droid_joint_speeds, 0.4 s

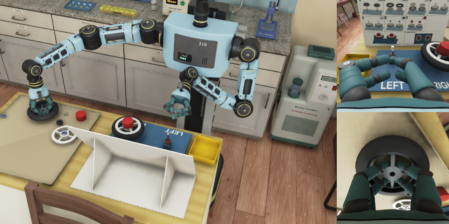R joints 70 73 -78 48 -82 78 19, 455 -623 25, 9 10 -99, -70 71 1, 15, tips 21 -15 128, 19 16 130, -19 13 129, -19 -14 130. L joints 9 10 -71 132 -51 -94 145, 385 -6 123, 93 -1 -37, -1 -100 0, 0, tips 1 0 132, 19 -13 106, -19 -12 105, -19 12 105. Torso joints 690. Base. Camera 1495 290 1112, -73 -21 -64, -31 95 4

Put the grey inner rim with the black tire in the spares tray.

[0.00, 0.02, 0.00, 0.04, 0.00, 0.00, 0.03, 1.00, 0.000, 0.000, 0.000, 0.000, 0.000, 0.000, 0.000, 0.000, 0.000, 0.000, 0.000, 0.000, 0.00, 0.01, 0.01, 0.01, 0.01, 0.00, 0.00, 1.00, 0.000, 0.000, 0.000, 0.000, 0.000, 0.000, 0.000, 0.000, 0.000, 0.000, 0.000, 0.000, 0.000, 0.000, 0.000, 0.000]
